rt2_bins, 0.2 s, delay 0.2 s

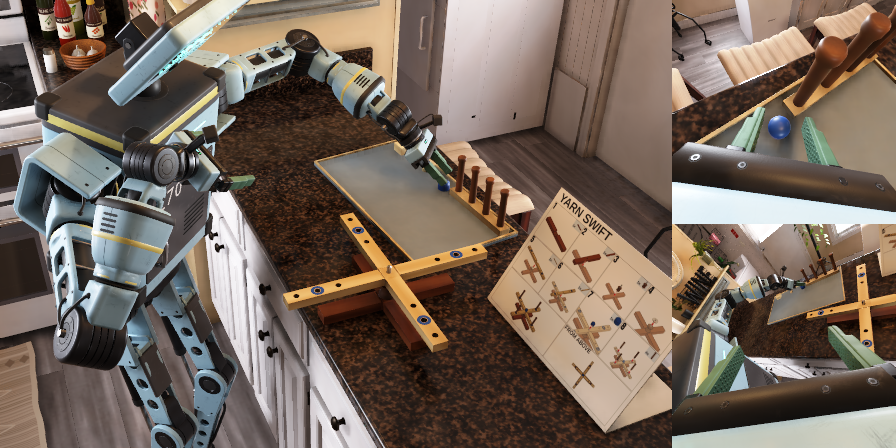R 282 -115 410, 18 90 -40, 85 -35 -39, 110. L 539 559 53, 70 7 -72, 7 -100 -2, 50. Base. Camera 982 -1272 1209, -31 75 -58, 92 39 1

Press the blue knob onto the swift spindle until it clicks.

0 128 128 128 128 128 128 0 127 128 125 128 128 128 140 128 128 128
